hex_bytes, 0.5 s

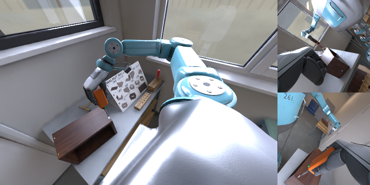R -178 316 267, -10 99 -9, -69 -13 -71, 38, tips 12 12 128, 23 66 129, 3 64 135. L -508 391 -47, 12 93 35, -75 32 -58, 0, tips 21 -44 81, 17 -48 124, 6 -43 74. Base. Head -57 46. Camera 1479, 0 71 70, 100 0 0

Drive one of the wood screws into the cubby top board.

8037ED88A7D17E6800C25800800800800800800800800800800800800800800800FFF800800800800800800800800800800800800800800
